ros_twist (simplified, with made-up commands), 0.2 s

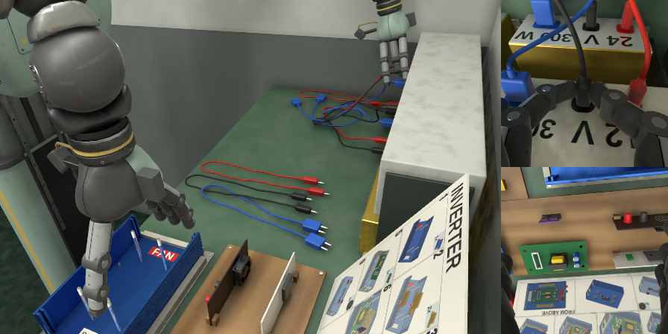R 472 -281 216, 0 0 -100, 0 100 0, 126, tips 0 -75 145, 23 74 147, 0 74 147, -23 74 147. L 675 542 156, 33 -8 -94, 5 100 -6, 6, tips 0 11 143, 23 -78 145, 0 -13 146, -23 -78 145. Base. Camera 759 -523 567, -38 73 -57, 91 42 -7

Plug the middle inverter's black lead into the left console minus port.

right_twist: {linear: {x: 0.002, y: 0.000, z: -0.001}, angular: {x: 0.00, y: 0.00, z: 0.00}}
right_gripper: {position: 0.126}
right_thumb: {thumb_x: 0.000, thumb_y: 0.000, thumb_z: 0.000}
right_index: {index_x: 0.000, index_y: 0.000, index_z: 0.000}
right_middle: {middle_x: 0.000, middle_y: 0.000, middle_z: 0.000}
right_ring: {ring_x: 0.000, ring_y: 0.000, ring_z: 0.000}
left_twist: {linear: {x: -0.043, y: 0.012, z: -0.001}, angular: {x: 0.00, y: 0.00, z: 0.00}}
left_gripper: {position: 0.000}
left_thumb: {thumb_x: 0.000, thumb_y: 0.000, thumb_z: 0.000}
left_index: {index_x: 0.000, index_y: 0.000, index_z: 0.000}
left_middle: {middle_x: 0.000, middle_y: 0.000, middle_z: 0.000}
left_ring: {ring_x: 0.000, ring_y: 0.000, ring_z: 0.000}
cmd_vel: {linear: {x: 0.001, y: 0.000}, angular: {z: 0.00}}
